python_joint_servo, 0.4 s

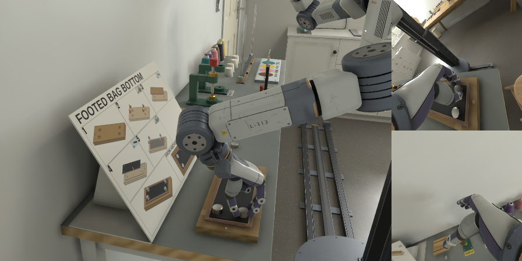R joints 39 64 4 116 -113 84 -91, 544 -362 459, 49 66 -57, 75 -65 -11, 96, tips 15 -12 123, 21 106 124, 4 106 125, -13 107 122, -28 104 102. L joints 71 46 -93 49 105 -104 -158, 504 434 43, 0 0 -100, 94 33 0, 14, tips 14 -33 124, 23 -61 125, 6 -63 125, -10 -43 56, -22 -42 51. Torso joints 781. Base. Camera 576 1036 515, 5 -90 -43, -100 -6 2
right.servo_j([0.685, 1.109, 0.063, 2.032, -1.972, 1.467, -1.587])
right.gripper.move(0.096)
right.move_thumb(0.015, -0.012, 0.123)
right.move_index(0.021, 0.106, 0.124)
right.move_middle(0.004, 0.106, 0.125)
right.move_ring(-0.013, 0.107, 0.122)
right.move_little(-0.028, 0.104, 0.102)
left.servo_j([1.245, 0.798, -1.615, 0.862, 1.826, -1.812, -2.750])
left.gripper.move(0.014)
left.move_thumb(0.014, -0.033, 0.124)
left.move_index(0.023, -0.061, 0.125)
left.move_middle(0.006, -0.063, 0.125)
left.move_ring(-0.010, -0.043, 0.056)
left.move_little(-0.022, -0.042, 0.051)
torso.move(0.781)
base.move(0.000, 0.000, 0.000)

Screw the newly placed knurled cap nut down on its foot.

right.servo_j([0.680, 1.109, 0.066, 2.034, -1.973, 1.465, -1.587])
left.servo_j([1.235, 0.822, -1.606, 0.838, 1.923, -1.768, -2.609])
left.gripper.move(0.018)
left.move_thumb(0.014, -0.029, 0.124)
left.move_index(0.023, -0.064, 0.125)
left.move_middle(0.006, -0.065, 0.125)
left.move_ring(-0.010, -0.042, 0.056)
left.move_little(-0.021, -0.041, 0.051)
torso.move(0.782)
